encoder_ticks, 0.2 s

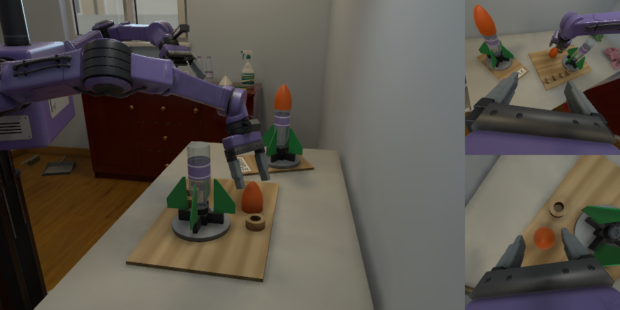R joints 106 28 53 73 -67 -88 -47, 643 -285 93, 19 -38 -90, -90 -44 0, 73. L joints 125 59 68 118 103 43 -10, 516 82 310, 41 -68 -61, -81 -58 10, 94. Torso joints 744. Base. Camera 437 -1103 486, 17 92 -36, 98 -18 0
3256,2371,2652,2875,1291,1049,1516,73,3469,2724,2822,3390,3219,2541,1930,94,744,0,0,2048

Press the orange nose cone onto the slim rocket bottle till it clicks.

3201,2359,2649,2852,1247,1096,1515,73,3469,2724,2822,3391,3218,2540,1930,94,744,0,0,2048
